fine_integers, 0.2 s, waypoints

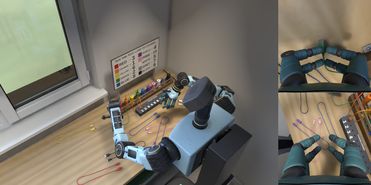R 410 -144 165, 16 47 -87, 94 -33 0, 21, tips 18 -19 131, 19 19 131, -19 18 131, -19 -19 131. L 565 145 17, 0 1 -100, 83 -56 0, 6, tips 19 11 107, 19 -11 106, -19 -8 109, -19 7 109. Base. Camera -286 624 1294, 56 -44 -70, -64 -77 -2
40977,-14385,16530,-22629,-16018,-6056,2110,1831,-1879,13080,1857,1851,13128,-1857,1843,13099,-1857,-1853,13143,56506,14523,1690,-27728,-14704,-111,560,1857,1084,10748,1857,-1095,10638,-1857,-802,10885,-1857,708,10887,0,0,0

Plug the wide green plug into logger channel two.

40999,-14386,16507,-22636,-16025,-6053,2127,1836,-1892,13165,1857,1809,13122,-1857,1896,13095,-1857,-1854,13139,56518,14501,1861,-27716,-14693,-72,96,1857,739,10907,1857,-927,10938,-1857,-856,10933,-1857,813,10887,5,14,2
